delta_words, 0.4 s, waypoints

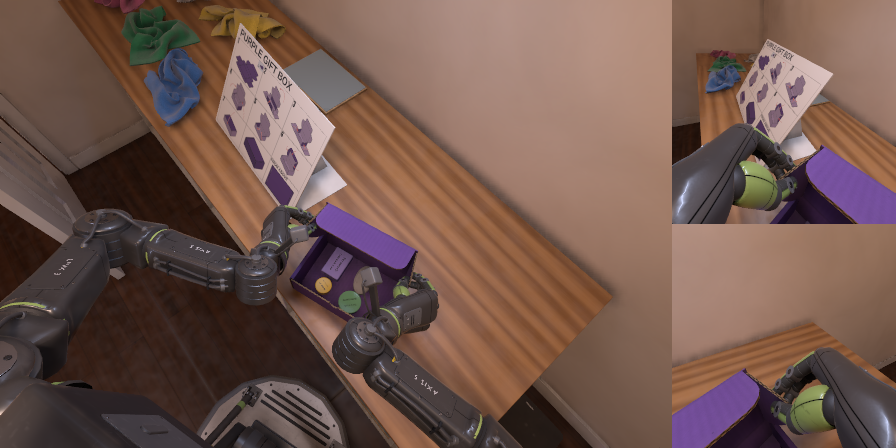R 147 727 241, 5 73 69, 100 -4 -3, 0, tips 17 41 124, 25 55 126, 6 52 124, -10 43 56, -22 41 51. L -55 725 367, 58 73 35, 48 4 -88, 0, tips 17 -41 124, 24 -55 127, 7 -53 124, -10 -43 56, -22 -42 51. Base. Camera 1666, 0 89 45, 100 0 0

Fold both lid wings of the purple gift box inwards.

R left 14 down 3 near 1 ccw 6 open 3t499498500i500501500m500504501r500499500l500500500 L right 6 down 3 near 14 cw 6 open 3t499502500i500499500m500497501r500500500l501501501 B500500500
